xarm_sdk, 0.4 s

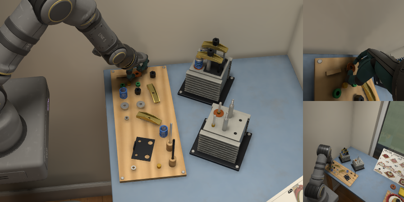R 434 273 7, 0 0 -100, 76 65 0, 12, tips 14 21 91, 14 56 92, 5 37 55. Base. Camera 355 -720 1071, 8 64 -77, 99 -12 0
arm.set_servo_cartesian([434.0, 273.4, 6.8, -179.9, 0.1, 130.2])
arm.set_gripper_position(131)
arm.move_thumb(14.2, 21.3, 90.8)
arm.move_index(14.3, 55.7, 91.8)
arm.move_middle(5.1, 36.8, 55.3)
base.move(0.0, 0.0, 0.0)

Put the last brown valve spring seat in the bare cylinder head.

arm.set_servo_cartesian([455.0, 238.6, 28.6, -180.2, -0.2, 129.4])
arm.set_gripper_position(0)
arm.move_thumb(14.1, 24.1, 89.4)
arm.move_index(14.7, 51.1, 90.1)
arm.move_middle(5.1, 36.8, 54.4)
base.move(0.0, 0.1, 0.0)
